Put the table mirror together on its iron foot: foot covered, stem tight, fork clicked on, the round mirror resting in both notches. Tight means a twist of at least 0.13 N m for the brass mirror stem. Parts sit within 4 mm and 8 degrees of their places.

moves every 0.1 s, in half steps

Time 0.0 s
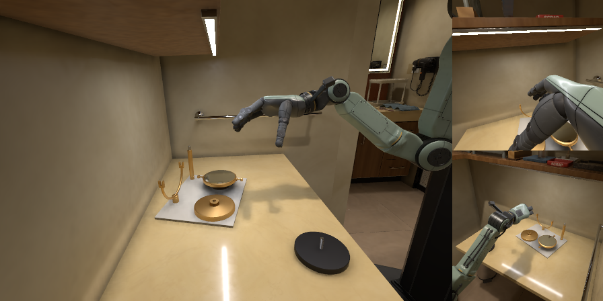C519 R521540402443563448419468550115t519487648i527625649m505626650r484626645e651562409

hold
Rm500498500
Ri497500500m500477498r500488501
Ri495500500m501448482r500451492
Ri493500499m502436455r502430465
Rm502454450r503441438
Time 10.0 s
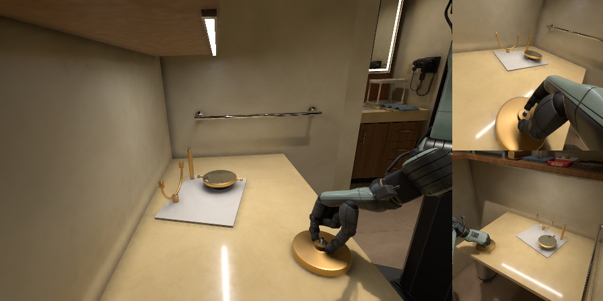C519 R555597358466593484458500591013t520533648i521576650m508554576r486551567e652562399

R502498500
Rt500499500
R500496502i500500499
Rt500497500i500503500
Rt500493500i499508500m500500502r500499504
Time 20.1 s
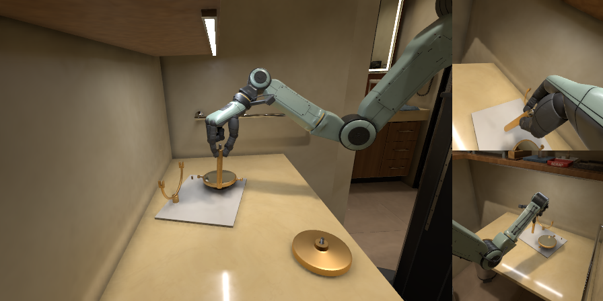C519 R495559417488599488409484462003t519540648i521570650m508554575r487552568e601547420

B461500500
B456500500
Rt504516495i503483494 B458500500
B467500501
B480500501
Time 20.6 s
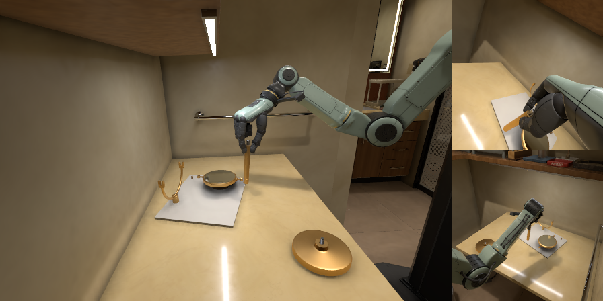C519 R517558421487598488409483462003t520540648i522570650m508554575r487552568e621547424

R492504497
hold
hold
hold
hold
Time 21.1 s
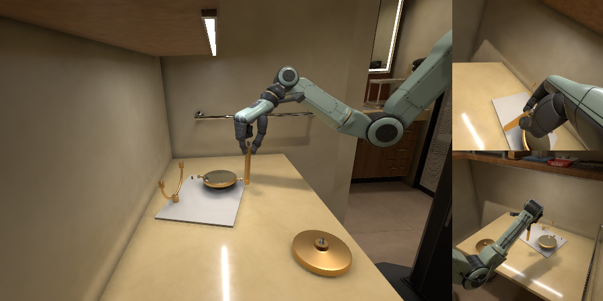C519 R516559421488599488409484462003t520540648i522570650m508554575r487552568e623547424

hold
hold
hold
R514500483500492502500
R529498464498484504500
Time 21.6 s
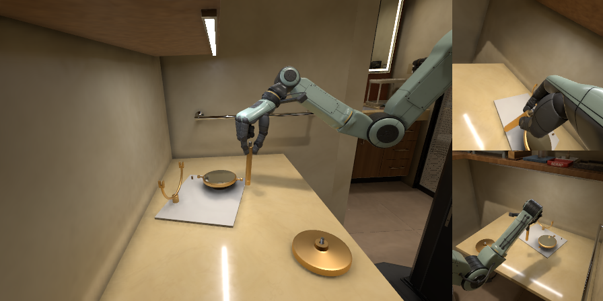C519 R519559418487598487411483458003t520540648i522570650m508554575r487552568e624548424

R541498445497476506500
R548500432497470506500
R553500426495466508500
R557500427495464508500
R557500425495464506500
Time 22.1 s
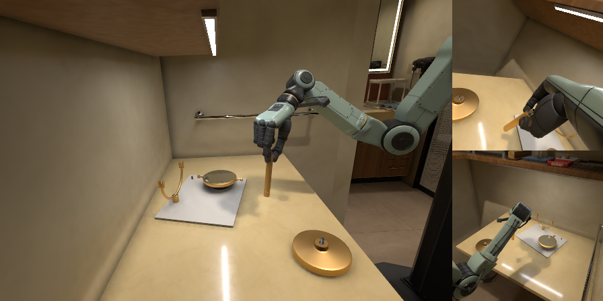C519 R532559399484597481429476434003t520540648i522570650m508554575r487552568e632553419

R555500424495466506500
R555500424495466508500
R557500425493466507500
R565504427489468509500
R572508436485474511500
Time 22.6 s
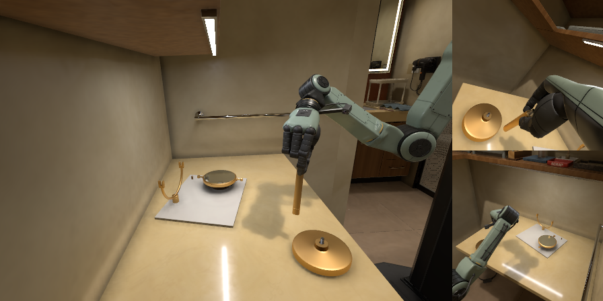C519 R546559380484595472451468419003t520540648i522570650m508554575r486552568e640557414

R572512452479484512500
R567518470477492510500
R546526484481498506500
R521528494490500503500
R506520499
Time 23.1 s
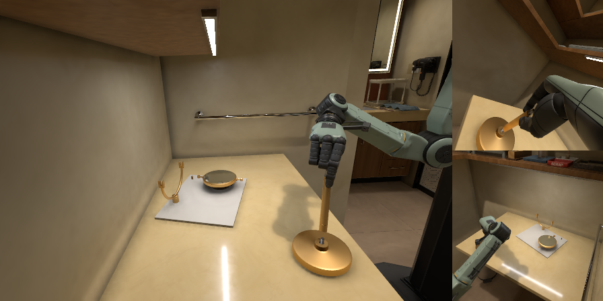C519 R560564372478588457461452422003t520539648i522570650m508554575r487552568e659561412

hold
hold
hold
R499500494
R497502490
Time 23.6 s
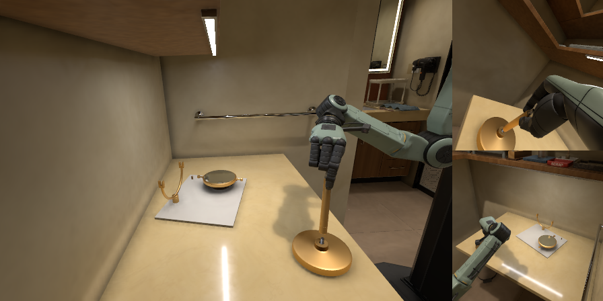C519 R560565371479588457461452422003t520539648i522570650m508554575r487552568e659561412

R497506492
R498508496
R498506496
R498502496
R498500496
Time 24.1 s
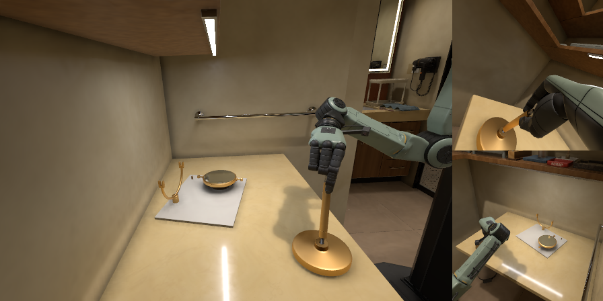C519 R559567369479588457461452422003t520539648i522570650m508554575r487552568e659561412

R497500494
R495500490502500500500
R493498485508500497500
R490494479517500493500
R486490473523500490500
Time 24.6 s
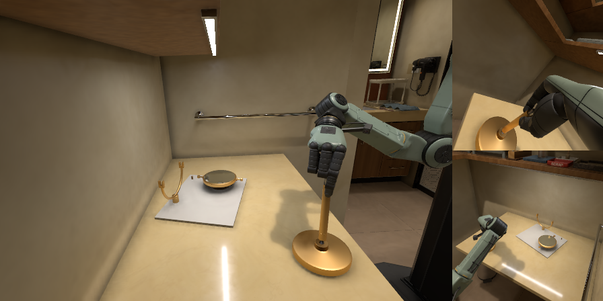C519 R558566365482592465459460418003t520540648i522570650m508554575r487552568e655561411

R485490467525500488500
R485492465525500488500
R485494467527500488500
R486496471527500486500
R492498479525500488500
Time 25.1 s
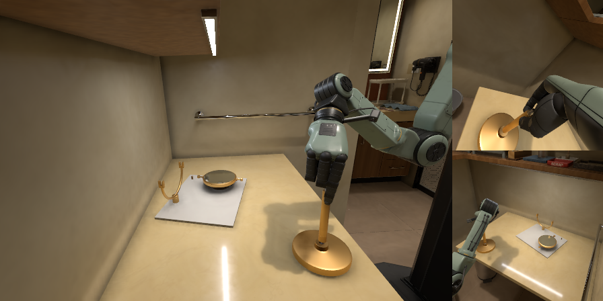C519 R554565358494599489456488411003t521540648i522570650m508554575r486552568e640557405

R495500488523500490500
R499502494
R500502498504500498500
hold
Rt500517495
hold
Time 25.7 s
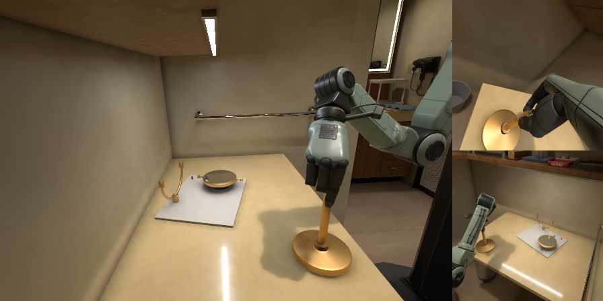C519 R554566357498600498456497410003t521539648i522570650m508554575r487552568e636555402

hold
Rt501504499i501496499m500500501r500500501
Rt500496500i500504500m500500503r500499502
Rt499495500i502504500r500499503
Rt494498500i506502500m500500503r500499503
Rt488502500i510498500m500499503r500500503
Rt487506500i512495500
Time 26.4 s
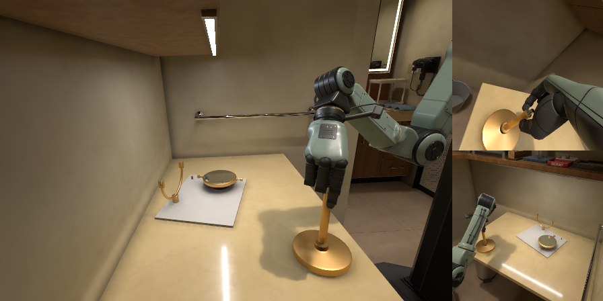C519 R554566357498600498456497410008t515536648i528573650m508554579r487551571e636555402

Rt491507500i508494500m500500502r500500502
Rt499508499i502493499
Rt506510499i496490498m500500501
Rt508510498i494489497m500500501r500500501
Rt509507499i495493498
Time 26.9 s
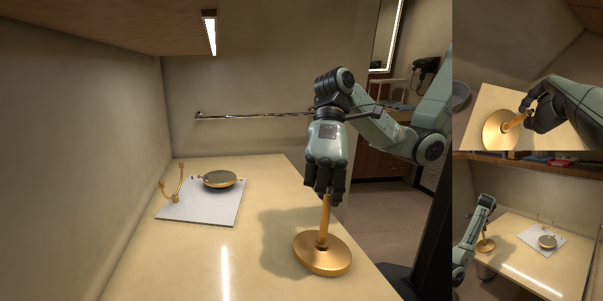C519 R554566357498600498456497410000t509544648i534564650m508553582r487551573e636555402

Rt509506499i496494498m500500501
Rt510506499i496494497
Rt510507498i495494497m500500501
Rt511508498i495494497
Rt511508497i495493496
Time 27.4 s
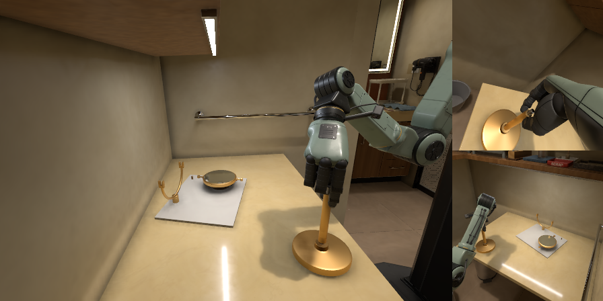C519 R554566357498600498456497410000t512541649i529567650m508553583r487551574e636555402

Rt511509497i495492497r500500501
Rt510510497
Rt509511497
Rt504500499i499500499
Rt502497499i499503499
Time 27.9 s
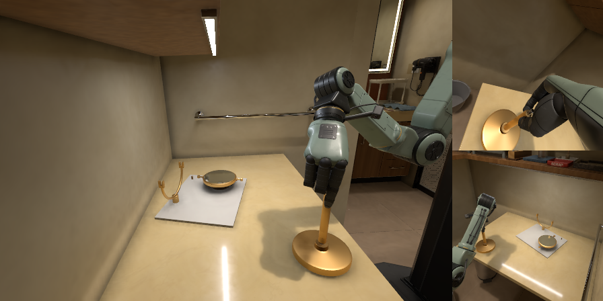C519 R554566357498600498456497410005t522538649i522571651m508553583r486551575e636555402

Rt501496499i499504499
Rt496497500i503502500
Rt490500500i509499500
Rt486505500i513495500
Rt487507500i511493500
